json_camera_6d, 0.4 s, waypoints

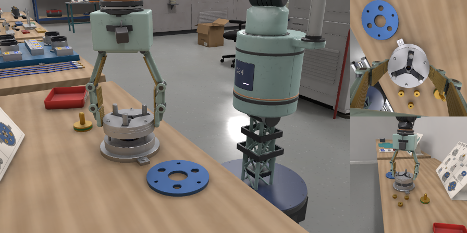R -109 3 804, 1 93 37, -100 -1 4, 119. Camera 1231, -1 -93 -37
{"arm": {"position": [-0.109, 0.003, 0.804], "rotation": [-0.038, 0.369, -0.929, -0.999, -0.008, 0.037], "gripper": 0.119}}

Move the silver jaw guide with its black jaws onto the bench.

{"arm": {"position": [-0.112, -0.048, 0.777], "rotation": [-0.038, 0.369, -0.929, -0.999, -0.008, 0.038], "gripper": 0.112}}
